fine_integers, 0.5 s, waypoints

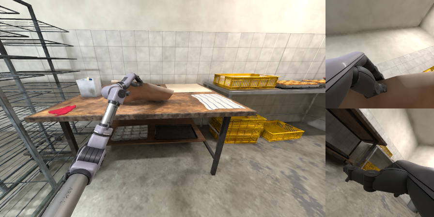R 479 -161 432, 59 29 -75, 68 33 66, 35, tips 99 30 87, 24 81 125, 5 80 125, -13 77 121, -31 61 110. L 567 751 1055, 89 27 -37, -33 -18 -93, 0, tips 16 -34 125, 21 -49 125, 5 -47 126, -11 -48 122, -36 -85 110. Base. Head 52 23. Camera 218 73 1180, 57 72 -39, 78 -62 0
47893,-16067,43242,13972,22340,8411,3514,9879,3037,8709,2354,8059,12548,500,8043,12540,-1346,7694,12130,-3093,6075,10952,56732,75137,105522,-17013,11632,-8706,0,1550,-3427,12544,2056,-4907,12515,500,-4731,12576,-1079,-4753,12172,-3604,-8514,11024,0,0,0,8992,4000

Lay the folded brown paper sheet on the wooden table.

47873,-16068,43241,13972,22345,8410,3589,9868,2991,8699,2399,8063,12545,500,8115,12527,-1387,7745,12156,-3099,6139,10968,59386,82554,94975,-18786,11279,-7922,0,1968,-7182,10738,1951,-3043,11595,500,-3765,11980,-1085,-4708,12152,-3668,-8710,10938,-1,3,0,8993,3996
